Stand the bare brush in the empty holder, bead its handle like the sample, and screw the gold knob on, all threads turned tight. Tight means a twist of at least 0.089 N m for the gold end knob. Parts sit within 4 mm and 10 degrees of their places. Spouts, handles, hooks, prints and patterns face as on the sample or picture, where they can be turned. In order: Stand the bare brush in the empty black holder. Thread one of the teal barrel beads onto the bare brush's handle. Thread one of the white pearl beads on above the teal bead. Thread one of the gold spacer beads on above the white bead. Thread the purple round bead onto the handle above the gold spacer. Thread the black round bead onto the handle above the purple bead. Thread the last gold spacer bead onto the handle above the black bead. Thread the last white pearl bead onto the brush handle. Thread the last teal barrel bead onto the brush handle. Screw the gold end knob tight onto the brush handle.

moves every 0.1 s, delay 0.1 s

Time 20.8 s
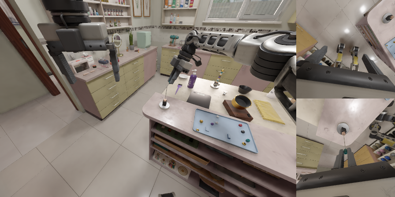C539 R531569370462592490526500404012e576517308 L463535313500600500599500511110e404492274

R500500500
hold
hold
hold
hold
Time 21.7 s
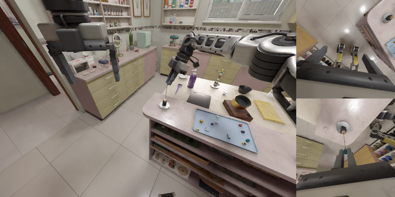C539 R528571370462592490526500403012e575518308 L463534313500600500599500511110e404492274

R499512499
R501515500
R501524500
R500533500
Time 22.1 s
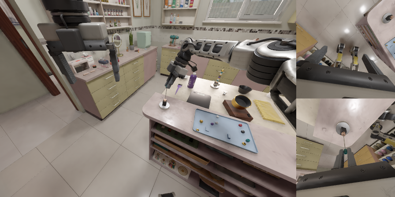C539 R527577369462592490526500403012e575520308 L463534313500600500599500511110e404492274

R500538500
R500538500
R500532500e496514502
R500523500e496508501
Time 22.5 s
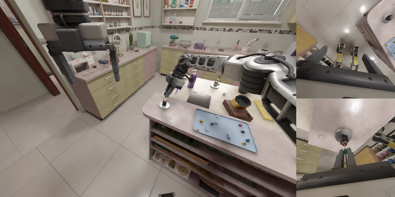C539 R527594369462592489526500403012e575528309 L463534313500600500599500511110e404492274

R500511500
hold
hold
hold
R500500500500500500510
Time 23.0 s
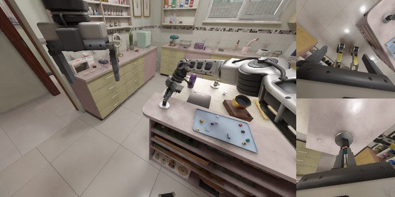C539 R527598369462592490526500403012e574530310 L463534313500600500599500511110e404492274

hold
hold
hold
R504499502
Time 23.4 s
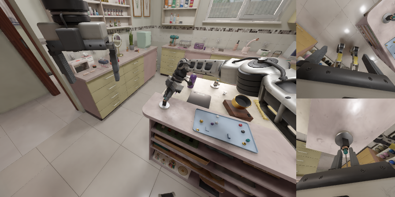C539 R527598369462592490526500403022e574530310 L463534313500600500599500511110e404492274

R513498504
R524498500500501499500
R535500490501502496500
R543502482501504493500
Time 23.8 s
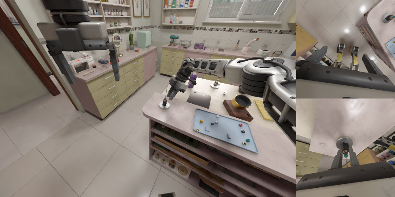C539 R535597369464593490525500403022e577530309 L464534313500600500599500511110e404492274

R546504476501505492500
R545505473501506492500
R545505472501506492500
R545505471501505491500
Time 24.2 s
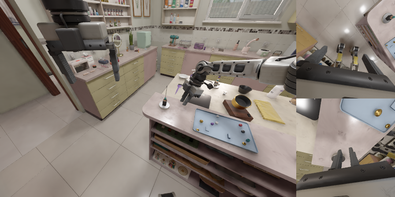C539 R555599358474596495517499401022e595524300 L463534313500600500599500511110e404492274

R545505471501505491500
R545505472500505491500e532503469
R546504472500505491500e531509467
R545505473501506491500
